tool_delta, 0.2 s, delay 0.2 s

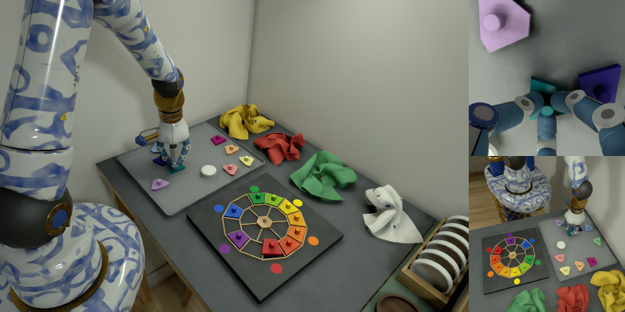R -135 582 689, 1 100 1, -19 -1 98, 9, tips 0 -12 148, 11 6 148, -11 6 148. Base. Camera 611, 4 62 78, 100 -6 0

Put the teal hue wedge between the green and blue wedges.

R499499493500500500491t500509495i488493492m512493492 B500500500
